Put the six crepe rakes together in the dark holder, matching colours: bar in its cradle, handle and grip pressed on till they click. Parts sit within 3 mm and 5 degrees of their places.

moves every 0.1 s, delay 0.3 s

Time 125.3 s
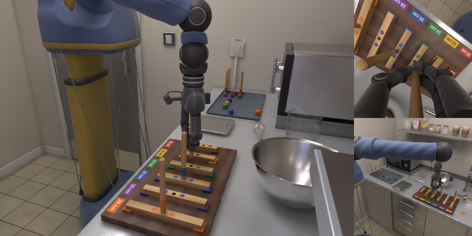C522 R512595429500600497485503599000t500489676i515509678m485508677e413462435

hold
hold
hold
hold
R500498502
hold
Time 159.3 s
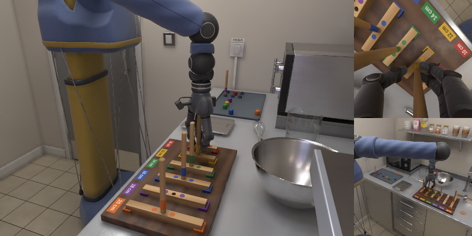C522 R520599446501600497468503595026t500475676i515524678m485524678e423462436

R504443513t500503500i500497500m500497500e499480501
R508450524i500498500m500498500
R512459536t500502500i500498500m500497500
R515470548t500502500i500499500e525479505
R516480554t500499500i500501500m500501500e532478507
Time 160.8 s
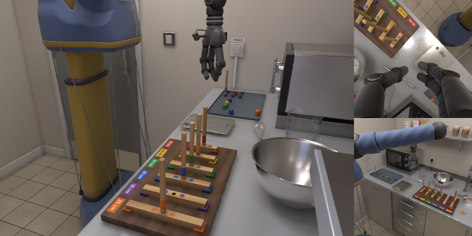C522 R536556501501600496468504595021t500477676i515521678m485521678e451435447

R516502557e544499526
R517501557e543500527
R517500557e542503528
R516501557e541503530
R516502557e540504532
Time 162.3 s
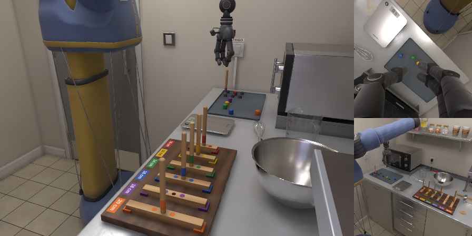C522 R563560592500600497468503595021t500477676i515521678m485521678e520430509

R516501557e522509549
R516502557e520509550
R515504556e518512550
R514514549e516519545
R511525539e513523537
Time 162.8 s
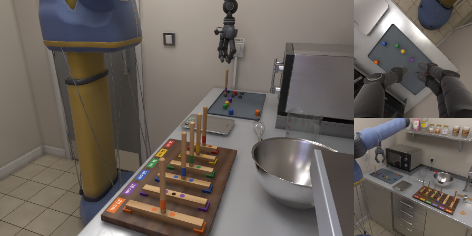C522 R571561618500600497468503595021t500477676i515521678m485521678e530432530

R506528523
R502522509
R500512501
hold
hold
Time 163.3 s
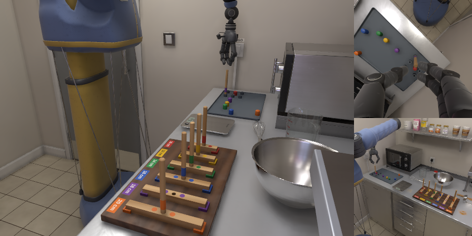C522 R577570641500600497468503595021t500477676i515521678m485521678e538440552

hold
hold
hold
R499499500
hold
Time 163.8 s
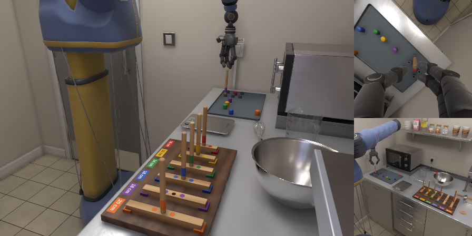C522 R578573641501600498468503595021t500477676i515521678m485521678e538443552

hold
R499499501
hold
hold
R500508502
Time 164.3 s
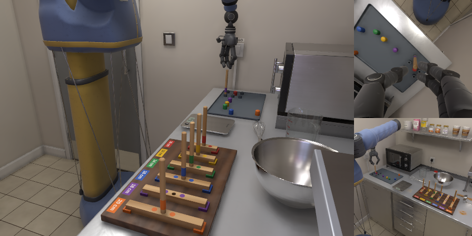C522 R578573641501600498468503595021t500477676i515521678m485521678e538443552

R500518502
R499534502
R499546502e505533507
R499554501e504536506
R499553501t500504500i500496500m500496500e503538508
R498545501i500495500
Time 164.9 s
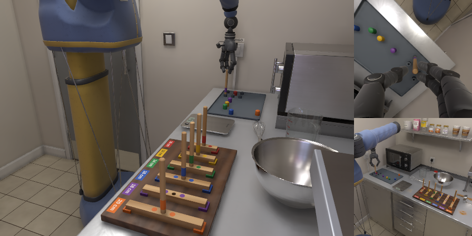C522 R578584641500600497468503595021t500477676i515521678m485521678e539448553

R499530501t500504500m500495500
R499520501t500504500i500495500m500495500
R498513501t500504500i500495500m500495500e500510503
R500505501t500504500i500495500m500495500e499504501
Rt500504500i500495500m500495500e500503502
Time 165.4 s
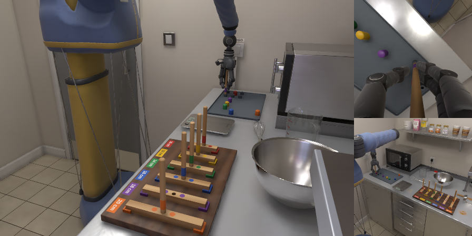C522 R578607641500600497468503595013t500481676i515516678m485517678e540465557

Rt500504500i500495500m500495500
R498503500500500500500t500504500i500494500m500495500
Rt500501500i500498499m500499500
Rt500502499i500496498m500498499
R499501501t500505497i500495497m500497498
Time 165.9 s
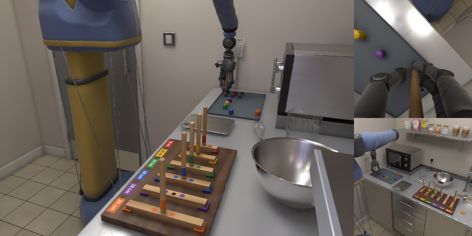C522 R578608641501600498468502595001t500487677i515511679m485510678e540467557

R499494501t500507497i500493497m500495498
R499483501
R499465500
R498451498t500504498i500495498m500497498e498468491
R494447488e495462480
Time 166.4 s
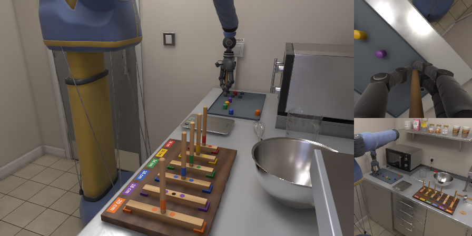C522 R578607641501600498468502595000t500488676i515510678m485508678e540467557

R490452476t500505498i500495498m500496498e492466471
R486466462t500506498i500494498e489476460
R483481452e486484453
R482489446e483488448
R482491445t500507497m500495498e481490449
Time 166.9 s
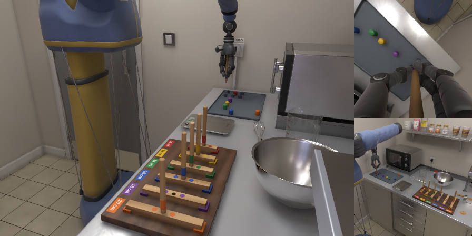C522 R575584634502600498468502595000t500488676i515509678m485508677e538450548

R481492446e479492449
R480492447t500505498m500496499e477491451
R481491448i500496498m500497499e475491452
R481492448t500504498e473492453
R481492447e471493454
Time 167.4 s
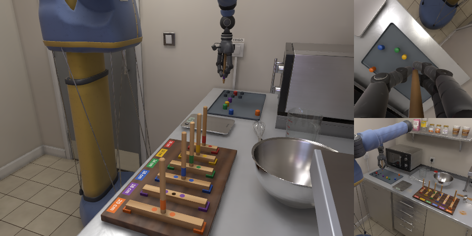C522 R565578603501600498468502595000t500489676i515508678m485507677e527442516

R482491446e469492456
R482491447e466493455
R481492447e464492457
R481492447499500500500e462493458
R481491447e460495459
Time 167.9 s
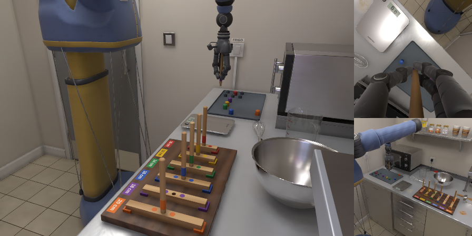C522 R557575577501600498468502595000t500488676i515508678m485507677e514438496

R481492447e460496463
R482491447e457496463
R481492447e456497465
R482491447e454499466
R481491447e453498469
